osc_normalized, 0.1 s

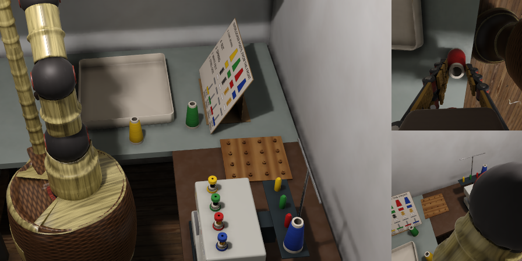R 107 369 118, 0 -1 -100, -23 -97 1, 35. Base. Camera -168 -1185 1521, 33 65 -69, 89 -46 0

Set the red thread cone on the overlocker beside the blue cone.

[0.002, 0.001, 0.044, 0.000, 0.000, 0.000, 0.56, 0.000, 0.000, 0.000]
